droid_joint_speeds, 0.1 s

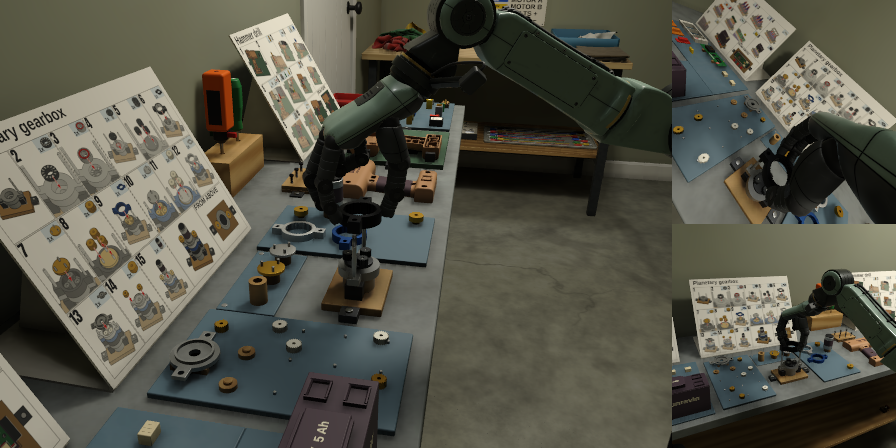R joints 11 3 117 3 -83 -4, 571 -60 123, -1 1 -100, 100 -9 -1, 49, tips 20 21 149, 31 88 150, 8 89 150, -13 52 67. Torso joints 766. Camera 753 659 437, -19 -89 -42, -98 21 0

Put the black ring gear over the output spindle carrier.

[0.03, -0.01, -0.02, 0.02, 0.03, -0.03, 0.71, 0.000, 0.000, 0.000, 0.000, 0.000, 0.000, 0.000, 0.000, 0.000, 0.000, 0.000, 0.000, 0.000]
